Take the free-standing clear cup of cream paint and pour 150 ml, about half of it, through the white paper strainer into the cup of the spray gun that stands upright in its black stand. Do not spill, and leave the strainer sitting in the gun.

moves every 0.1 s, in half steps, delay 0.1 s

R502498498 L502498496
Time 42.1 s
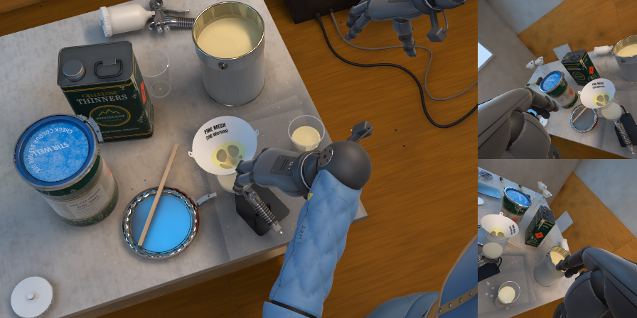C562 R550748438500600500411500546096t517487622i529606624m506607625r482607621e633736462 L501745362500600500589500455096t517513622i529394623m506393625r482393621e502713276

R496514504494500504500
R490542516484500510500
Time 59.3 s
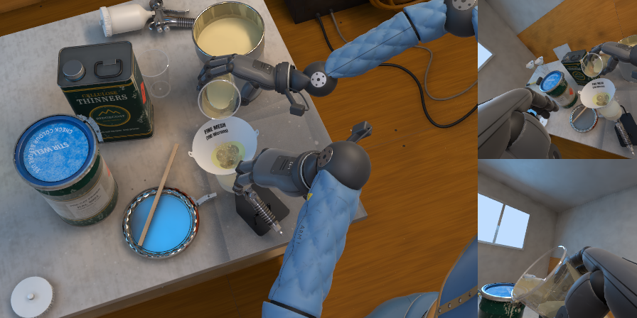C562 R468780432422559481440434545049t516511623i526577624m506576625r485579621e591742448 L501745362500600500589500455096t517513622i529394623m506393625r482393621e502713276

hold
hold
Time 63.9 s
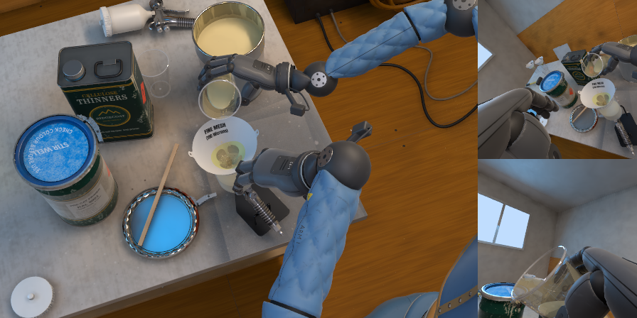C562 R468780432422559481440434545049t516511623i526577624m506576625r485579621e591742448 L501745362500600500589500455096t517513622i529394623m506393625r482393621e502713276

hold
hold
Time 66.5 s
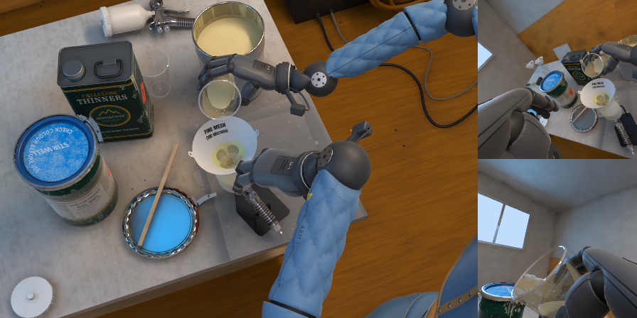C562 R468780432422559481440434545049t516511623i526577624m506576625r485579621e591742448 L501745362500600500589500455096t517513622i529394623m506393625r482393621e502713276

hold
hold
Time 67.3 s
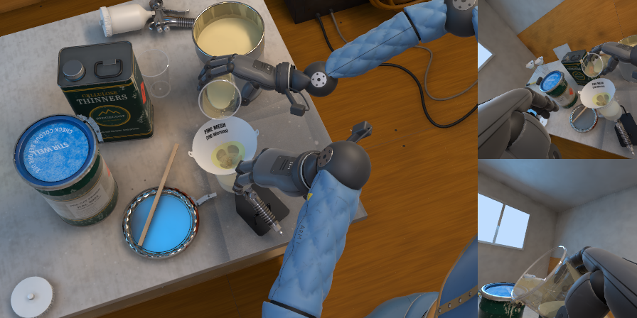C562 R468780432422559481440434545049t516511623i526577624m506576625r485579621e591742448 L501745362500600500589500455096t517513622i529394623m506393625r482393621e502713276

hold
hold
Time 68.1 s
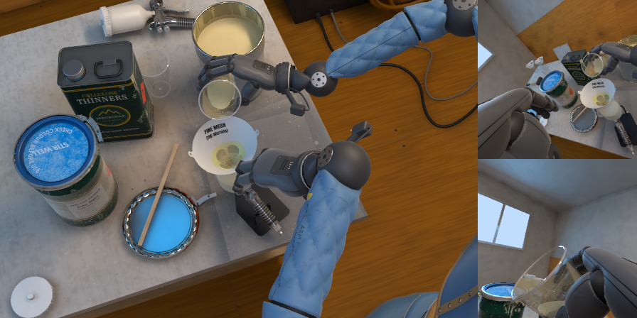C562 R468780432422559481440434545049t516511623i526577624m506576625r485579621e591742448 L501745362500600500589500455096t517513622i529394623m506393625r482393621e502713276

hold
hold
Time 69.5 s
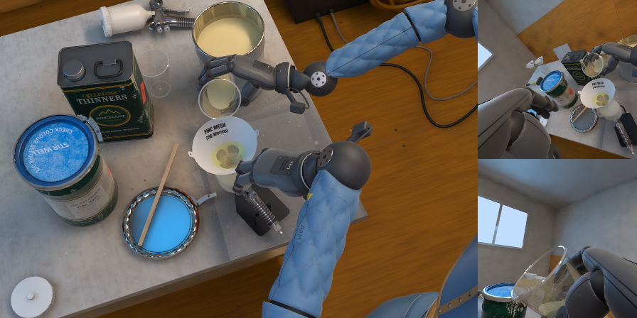C562 R468781432422558475439440552049t516511623i526577624m506576625r485579621e592744448 L501745362500600500589500455096t517513622i529394623m506393625r482393621e502713276

R498500520466498498500
R498508542464500498500
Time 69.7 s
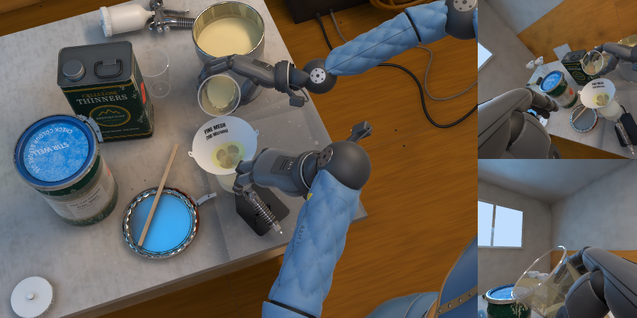C562 R467780433423553465438450560049t516511623i526577624m506576625r485579621e592747449 L501745362500600500589500455096t517513622i529394623m506393625r482393621e502713276

R505518560464500498500
R515522564464500498500
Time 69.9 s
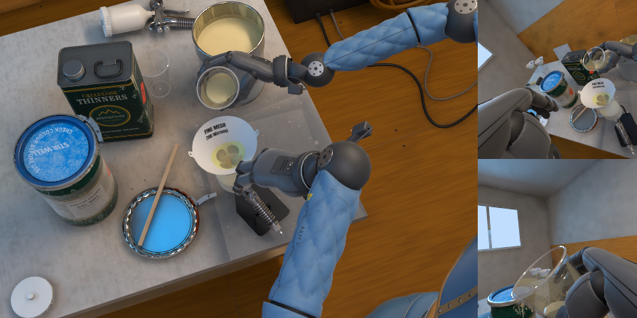C562 R467782437423550460438457565049t516511623i526577624m506576625r485579621e594752449 L501745362500600500589500455096t517513622i529394623m506393625r482393621e502713276

R540532546464502496500
R564542523466502498500
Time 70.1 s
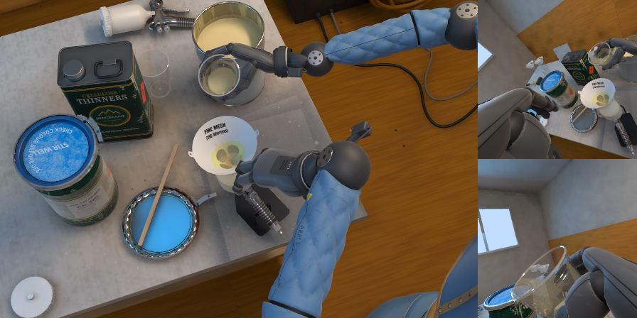C562 R469785444424544453438467571049t516511623i526577624m506576625r485579621e598758450 L501745362500600500589500455096t517513622i529394623m506393625r482393621e502713276

R574548509466500498500
R574554505464500498500
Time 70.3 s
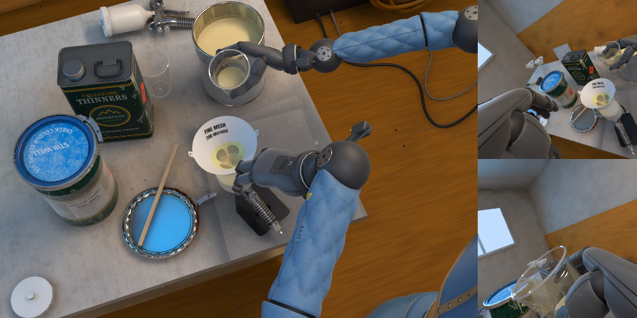C562 R477790446424539448438477575049t516511623i526577624m506576625r485579621e606764451 L501745362500600500589500455096t517513622i529394623m506393625r482393621e502713276

R572558501466500498500
R574568497468500498500
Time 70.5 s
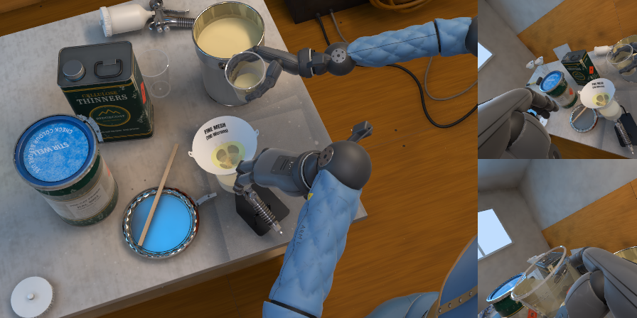C562 R487798446424530442438491577049t516511623i526577624m506576625r485579621e614772451 L501745362500600500589500455096t517513622i529394623m506393625r482393621e502713276

R570572491476500498500
R568576487484502500500
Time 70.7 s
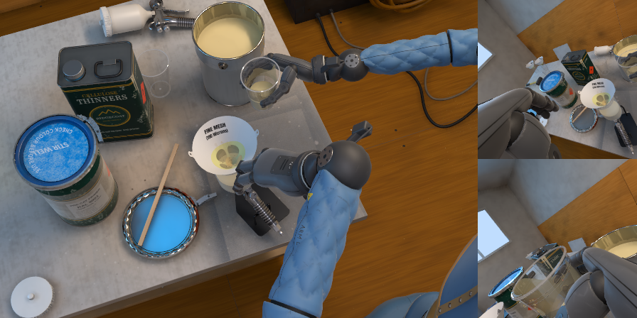C562 R493804446424526440438497578049t516511623i526577624m506576625r485579621e621780448 L501745362500600500589500455096t517513622i529394623m506393625r482393621e502713276

R562578481492502500500
R558584479
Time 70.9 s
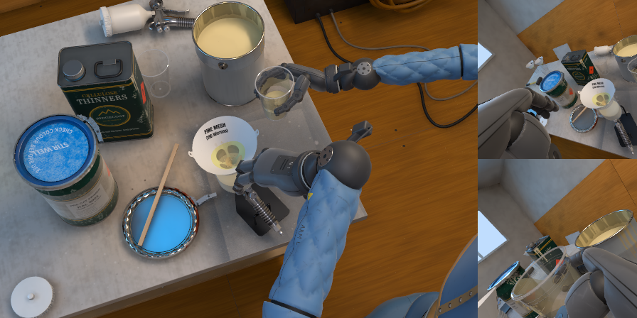C562 R500813445424523440438501579049t516511623i526577624m506576625r485579621e627789442 L501745362500600500589500455096t517513622i529394623m506393625r482393621e502713276

R552582477
R550580480
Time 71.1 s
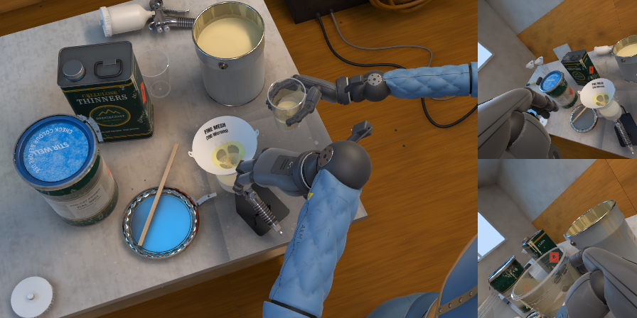C562 R506822443424523439438502579049t516511623i526577624m506576625r485579621e632797435 L501745362500600500589500455096t517513622i529394623m506393625r482393621e502713276

R542574484e513552434
R532570486e501540440
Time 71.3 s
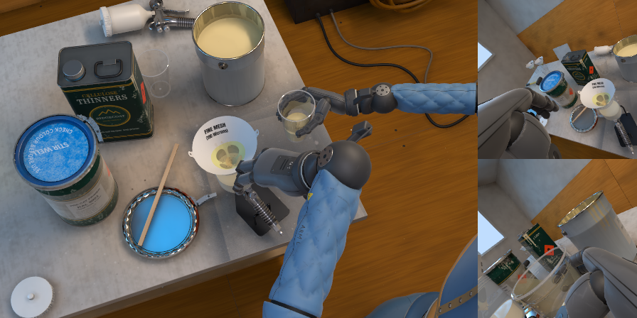C562 R511831441424523440438502579049t516511623i526577624m506576625r485579621e634803427 L501745362500600500589500455096t517513622i529394623m506393625r482393621e502713277

R520562488e487532448
R514556492500502500500e480524458
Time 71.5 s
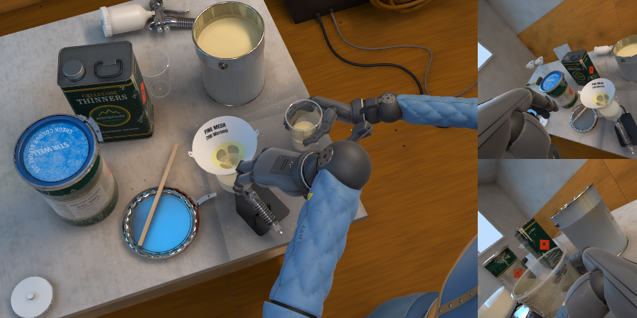C562 R514839439424523440438502579049t516511623i526577624m506576625r485579621e633807421 L501745362500600500589500455096t517513622i529394623m506393625r482393621e502713277

R508548496
R504538498
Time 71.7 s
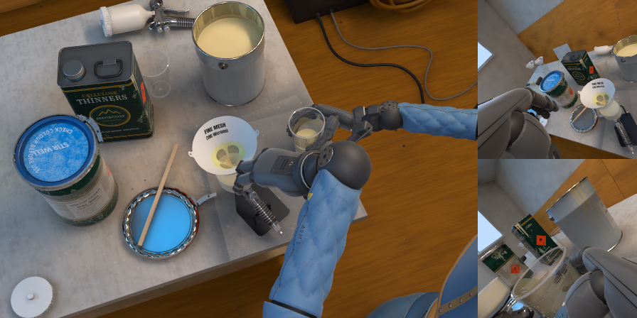C562 R515847439423523440439502579049t516511623i526577624m506576625r485579621e631809417 L501745362500600500589500455096t517513622i529394623m506393625r482393621e502713277

R500528498
R500518498
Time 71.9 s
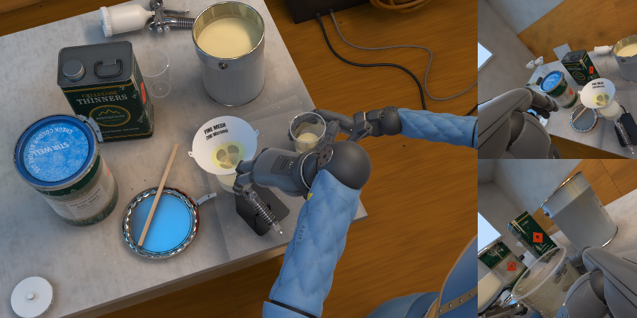C562 R515850439423523440439502579049t516511623i526577624m506576625r485579621e629810415 L501745362500600500589500455096t517513622i529394623m506393625r482393621e502713277

R500508498
hold
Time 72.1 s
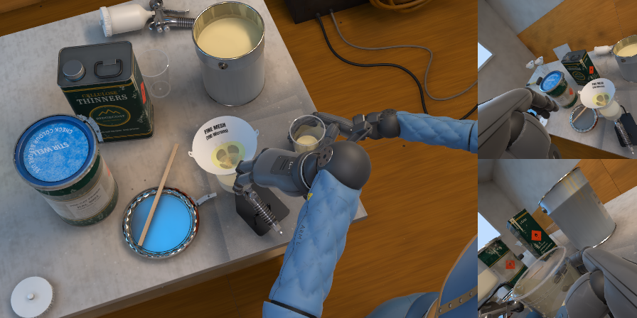C562 R515852439423523440439502579049t516511623i526577624m506576625r485579621e627810415 L501745362500600500589500455096t517513622i529394623m506393625r482393621e502713276

hold
R502496498
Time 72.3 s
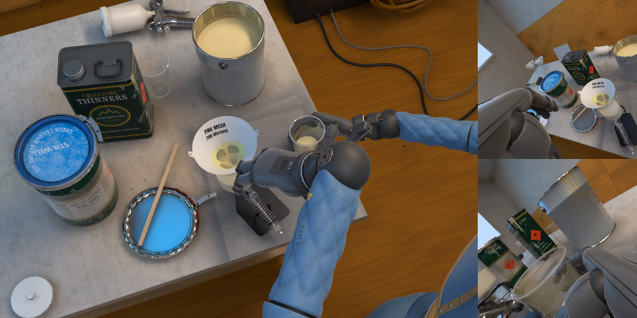C562 R515852439423523440439502579049t516511623i526577624m506576625r485579621e627810415 L501745362500600500589500455096t517513622i529394623m506393625r482393621e502713276

hold
hold
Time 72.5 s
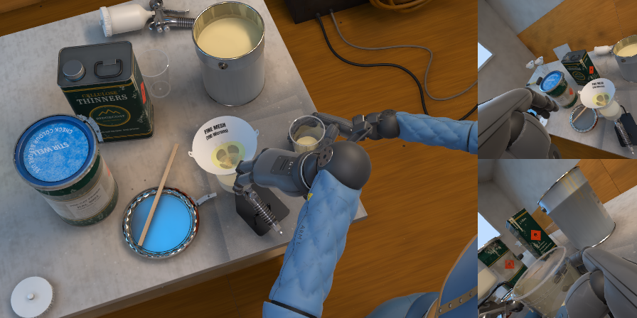C562 R515852439423523440439502579049t516511623i526577624m506576625r485579621e627810415 L501745362500600500589500455096t517513622i529394623m506393625r482393621e502713276

Rt501517499i499490499m500491499
Rt500507500i500496500m500496500r500499500
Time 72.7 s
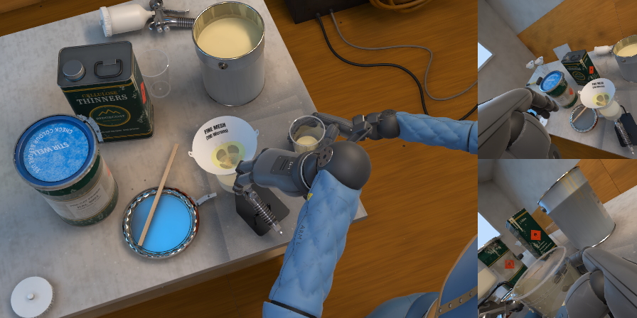C562 R515852439423523440439502579049t516511623i526577624m506576625r485579621e627810415 L501745362500600500589500455096t517513622i529394623m506393625r482393621e502713276

Rt500499500i500501500m500500499r500501500
Rt500499500m500501499r500501500
